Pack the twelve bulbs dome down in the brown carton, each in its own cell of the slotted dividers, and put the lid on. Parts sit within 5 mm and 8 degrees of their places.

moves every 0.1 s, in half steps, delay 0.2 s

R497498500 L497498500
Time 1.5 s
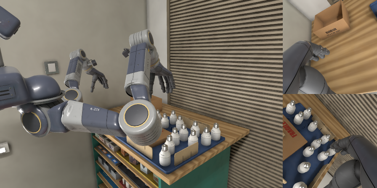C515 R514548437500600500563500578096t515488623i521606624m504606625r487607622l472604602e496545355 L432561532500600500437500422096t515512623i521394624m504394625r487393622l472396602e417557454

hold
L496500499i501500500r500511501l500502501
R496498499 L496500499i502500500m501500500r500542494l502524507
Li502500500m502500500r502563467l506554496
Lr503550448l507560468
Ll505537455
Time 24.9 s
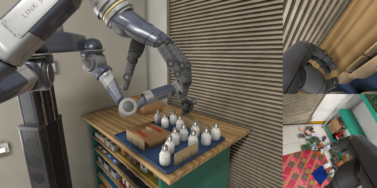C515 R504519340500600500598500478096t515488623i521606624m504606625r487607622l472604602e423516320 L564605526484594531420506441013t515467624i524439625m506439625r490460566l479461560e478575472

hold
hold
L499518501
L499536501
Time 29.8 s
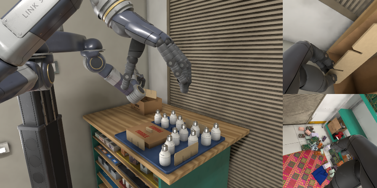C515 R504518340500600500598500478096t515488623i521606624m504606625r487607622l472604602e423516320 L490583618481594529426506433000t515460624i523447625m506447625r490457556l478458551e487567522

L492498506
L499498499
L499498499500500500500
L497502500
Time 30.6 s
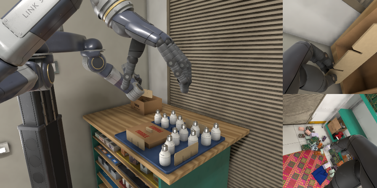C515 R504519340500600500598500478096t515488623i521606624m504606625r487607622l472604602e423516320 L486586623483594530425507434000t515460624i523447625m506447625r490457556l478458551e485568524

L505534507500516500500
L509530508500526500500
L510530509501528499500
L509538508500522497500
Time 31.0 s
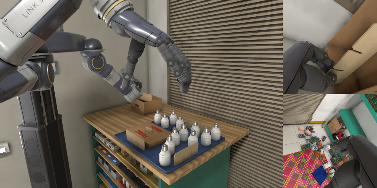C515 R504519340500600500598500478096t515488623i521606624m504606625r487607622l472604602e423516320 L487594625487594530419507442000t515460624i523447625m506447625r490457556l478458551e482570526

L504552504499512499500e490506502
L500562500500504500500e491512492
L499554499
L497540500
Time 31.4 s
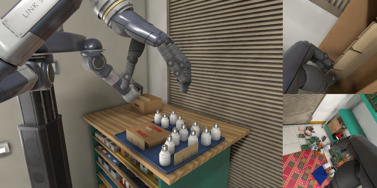C515 R504518340500600500598500478096t515488623i521606624m504606625r487607622l472604602e423516320 L489604626491595531412507453000t515460624i523447625m506447625r490457556l478458551e479572527

L497528500
L497522500t500488496i499506498m500506497
Lt500496499i500502499m500502499
L499504499t500501500i500499500m500499500
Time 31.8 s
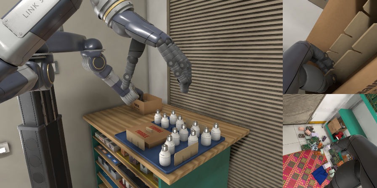C515 R504519340500600500598500478096t515488623i521606624m504606625r487607622l472604602e423516320 L489613626491594532412508453000t515460624i523447625m506447625r490457556l478458551e477574526

L499500499t500502500i500498500m500498500
Lt500502500i500497500m500497500
hold
hold
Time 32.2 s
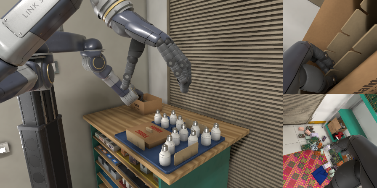C515 R504519340500600500598500478096t515488623i521606624m504606625r487607622l472604602e423516320 L489614626491594532412508453002t515462624i524445625m506445625r490457556l478458551e477574525

Lt500501500i500499500m500499500r500501502l501502503
Lr500502506l500502505
Lt500501500r500501504l500501504
Lr500501506l500500502
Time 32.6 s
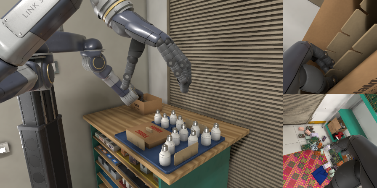C515 R504519340500600500598500478096t515488623i521606624m504606625r487607622l472604602e423516320 L489614626491594532412508453006t515463624i524443625m506443625r490458557l479460553e477574525

Lr500501505l500500502
hold
hold
Lr500500501l501500502
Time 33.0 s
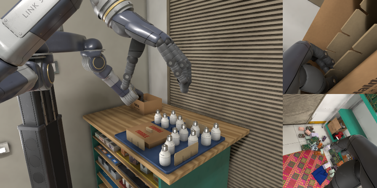C515 R504519340500600500598500478096t515488623i521606624m504606625r487607622l472604602e423516320 L489614626491594532412508453006t514464624i524443625m506442625r490460564l478460556e477574525

hold
L500498497
Ll500500501
hold
hold
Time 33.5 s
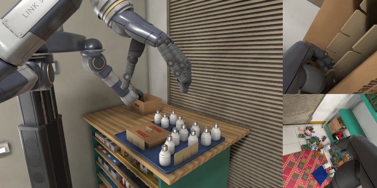C515 R504519340500600500598500478096t515488623i521606624m504606625r487607622l472604602e423516320 L490614626491594532412508453006t515464624i524443625m506442625r490460566l479460559e477574525

Lt500503500i500497500m500497500
hold
hold
hold
hold
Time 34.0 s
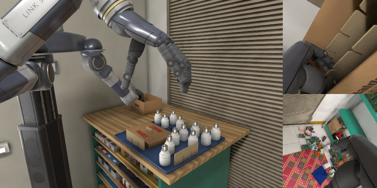C515 R504519340500600500598500478096t515488623i521606624m504606625r487607622l472604602e423516320 L489614626491594532412508453012t514467624i524440625m506439625r490460566l479461559e477574525

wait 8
L497474500
L499446501
L500420500
L501406496e525470514
L513412477497500500500e530474500
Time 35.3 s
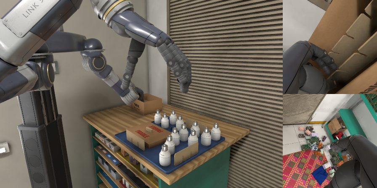C515 R504519340500600500598500478096t515488623i521606624m504606625r487607622l472604602e423516320 L490606626491594532412508453012t514467624i524440625m506439625r490460566l479461559e479572527

L530428455496500499500e529486480
L545460435494500497500
L554486422494498497500
L556498416494498497500
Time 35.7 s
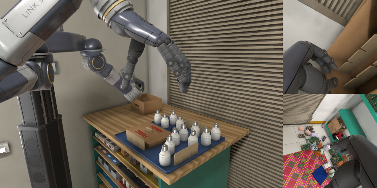C515 R504519340500600500598500478096t515488623i521606624m504606625r487607622l472604602e423516320 L494589619492595531412508453012t514467624i524440625m506439625r490460566l479461559e485569523

L556498416494498497500
L556500416493498496500e503514430
L556500416493498496500e502510432
L558500418493500496500e497510435
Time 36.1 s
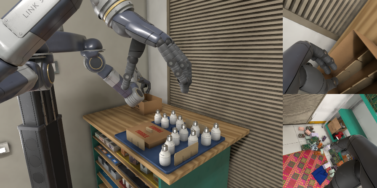C515 R504519340500600500598500478096t515488623i521606624m504606625r487607622l472604602e423516320 L507588600494596527413508451012t514467624i524440625m506439625r490460566l479461559e486573507

L558500418494500497500
L558498418494498497500
L556498416491498498500
L556500416491498498500
